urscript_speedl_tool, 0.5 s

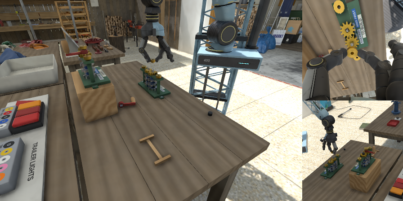R 5 236 827, 0 100 0, 99 0 13, 22, tips 0 -25 175, 30 95 176, 0 20 178, -30 97 176. Base. Camera 436, -1 52 85, 100 2 0

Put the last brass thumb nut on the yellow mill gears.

speedl(in_tool([0.000, 0.000, 0.053, 0.00, 0.00, 0.00]), a=5)
rq_move(243)
set_thumb([0.000, 0.000, 0.000])
set_index([0.000, 0.000, 0.000])
set_middle([0.000, 0.000, 0.000])
set_ring([0.000, 0.000, 0.000])
set_base([0.000, 0.000, 0.000])
